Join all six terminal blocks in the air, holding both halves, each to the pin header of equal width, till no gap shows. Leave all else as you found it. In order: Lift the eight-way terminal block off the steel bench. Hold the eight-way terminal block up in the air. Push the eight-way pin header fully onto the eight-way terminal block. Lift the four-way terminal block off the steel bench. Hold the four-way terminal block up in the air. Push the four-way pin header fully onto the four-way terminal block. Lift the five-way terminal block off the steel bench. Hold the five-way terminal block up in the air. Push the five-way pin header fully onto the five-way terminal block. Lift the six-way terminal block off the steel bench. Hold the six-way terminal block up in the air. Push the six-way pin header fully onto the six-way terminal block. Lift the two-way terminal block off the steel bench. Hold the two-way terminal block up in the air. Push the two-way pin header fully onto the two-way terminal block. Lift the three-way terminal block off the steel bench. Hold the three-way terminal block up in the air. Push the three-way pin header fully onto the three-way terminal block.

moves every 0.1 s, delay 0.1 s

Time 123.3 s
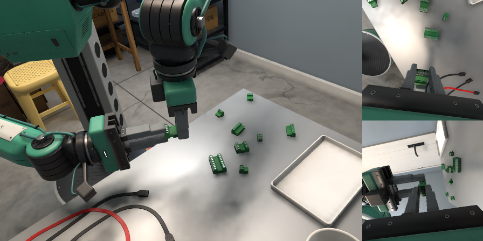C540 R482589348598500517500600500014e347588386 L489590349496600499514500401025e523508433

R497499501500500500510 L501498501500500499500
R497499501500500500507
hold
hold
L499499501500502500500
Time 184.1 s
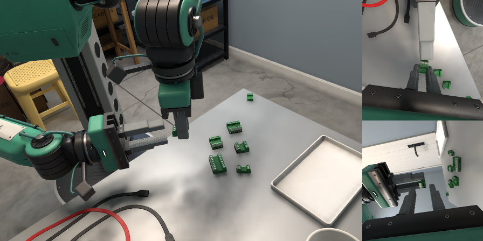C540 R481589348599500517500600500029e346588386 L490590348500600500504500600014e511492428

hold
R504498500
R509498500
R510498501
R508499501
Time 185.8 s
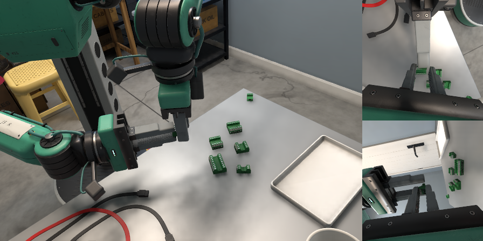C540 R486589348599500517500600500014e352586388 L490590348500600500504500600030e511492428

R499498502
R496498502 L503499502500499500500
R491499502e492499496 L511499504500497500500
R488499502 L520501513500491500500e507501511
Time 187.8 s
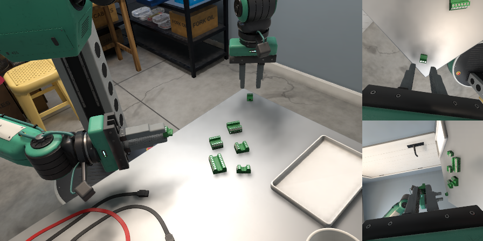C540 R481589348599500517500600500014e346586385 L534609408499600500401499515030e515483466

hold
hold
L499504500
L499509499
L499513499499500499500
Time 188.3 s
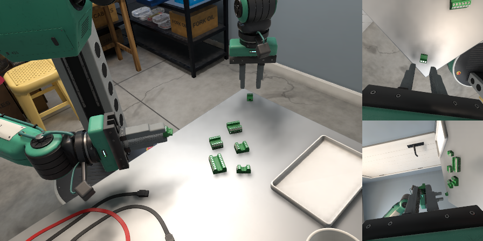C540 R481589348599500517500600500014e346586385 L534611408499600501401499515030e516485464

L499514500
L498511501
L499506501
hold
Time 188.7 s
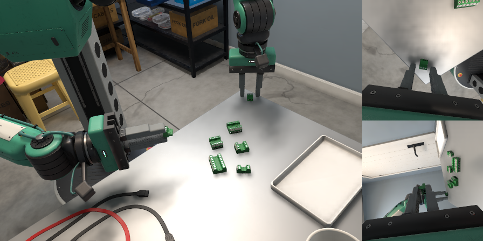C540 R481589348599500517500600500014e346586385 L534617407500600500401500515030e518487461

hold
hold
L499499501500500500470
hold
hold
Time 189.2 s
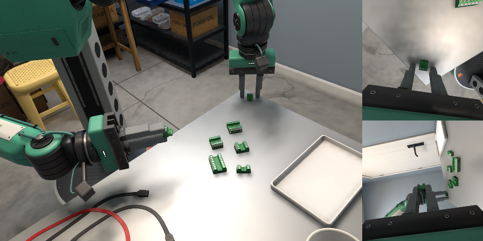C540 R481589348599500517500600500014e346586385 L534617407500600500401500515015e518487461

hold
L499494501
L498485500500501500500
L493476491500507500500
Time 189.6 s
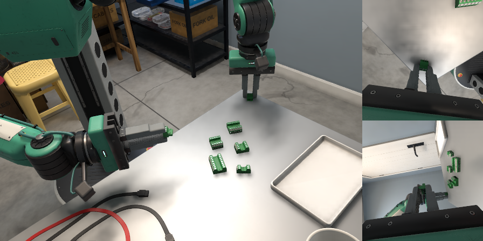C540 R481589348599500517500600500014e346586385 L534616407500600500401500515015e517486463

L484469476500517500500
L476470463500526500500e499501494
L471476454500532500500e504509485
L468481450500536501500e509516479
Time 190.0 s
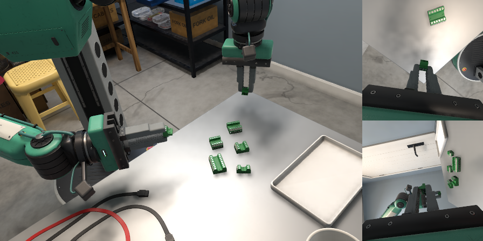C540 R481589348599500517500600500014e346587385 L527603395501600500410500544015e516485461

L468483449500537501500
L467484450499536501500
L466485450499536501500e503517464
L466486450499536501500e496513458
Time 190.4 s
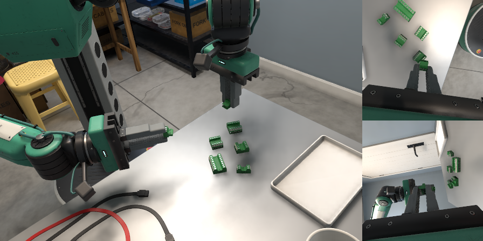C540 R481589348599500517500600500014e346586385 L513596371500600500448500585015e519492448

L465487452499534500500
L466489459499529500500
L469492470499523501500
L475495482499515501500
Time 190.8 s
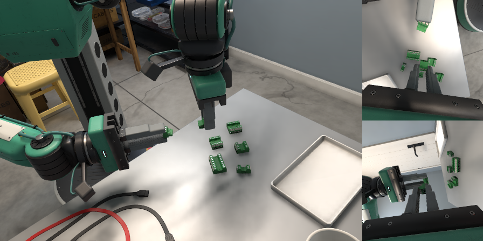C540 R481589348599500517500600500014e346587385 L499591351500600500494500600015e515495432

L482497494
L488498500500501500500
hold
hold
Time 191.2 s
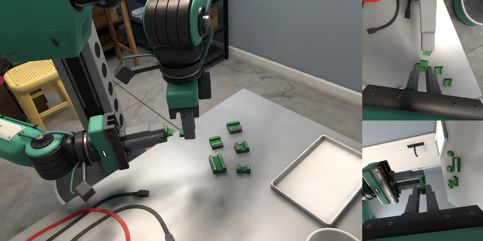C540 R481589348599500517500600500014e346587385 L493590347500600500504500600015e513494428

hold
hold
L499498501
hold
L496498501500501502500
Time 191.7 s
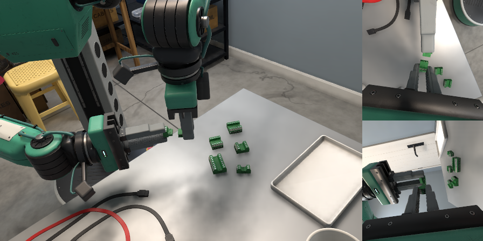C540 R481589348599500517500600500014e346587385 L492590347500600500503500600015e513494428

L493499502499501503500
L493499502499500502500
L494498502
L495498501
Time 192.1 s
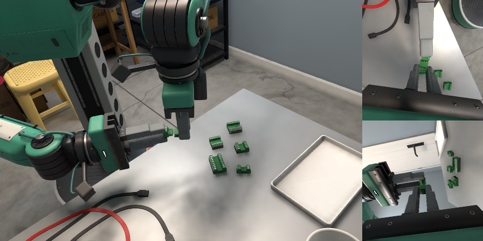C540 R481589348599500517500600500014e346587385 L490590348497600500504501600015e513494429

L496499501
L495499501500500501500
L493500501500500502500
L492500501500500503500
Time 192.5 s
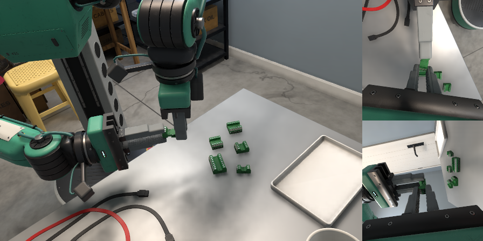C540 R481590348599501517499600500014e346587385 L489590347496600500504500600015e513494428

L491500502500500503500
L490500502500500503500
L490500502500500504500
L489500502501500504500
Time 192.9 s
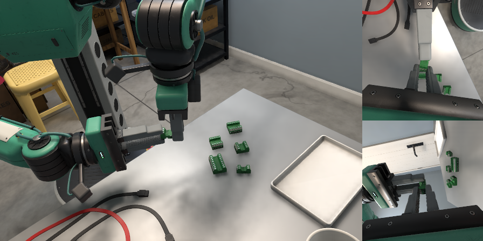C540 R480590347598501517499600500014e345587385 L487591347494600500504501600015e514495428

L489501501501500504500
hold
L492499502
hold
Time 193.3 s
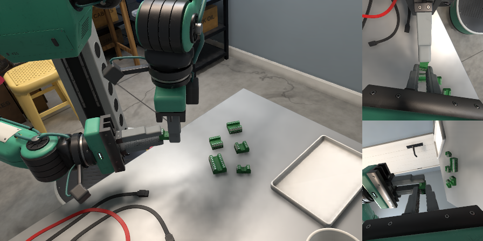C540 R479590347599501517499600500014e344587385 L486591347492600500503500600015e514496428

hold
L492500502
L491500502
L491500502
L492499502
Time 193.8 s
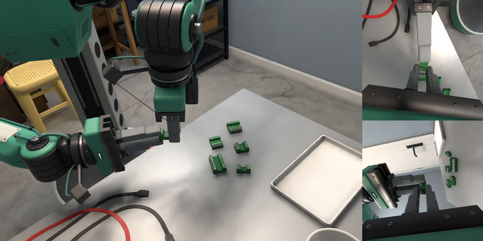C540 R479590347598501517499600500014e344587384 L486591347492600500503500600015e514496428

L497498503
L502497503500501500500
L505497503499500498500
L506497502499500496500
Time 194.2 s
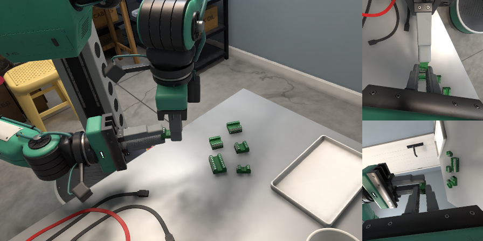C540 R481589348599501517499600500014e346587385 L487591348493600500504500600015e514495429

L502497501
L499498501500500499500
L498499501
hold
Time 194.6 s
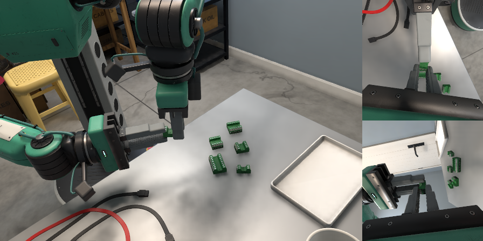C540 R481589348599500517500600500014e346587385 L488590348495600500504500600015e513495429

hold
R499498502500500500515
hold
hold
hold
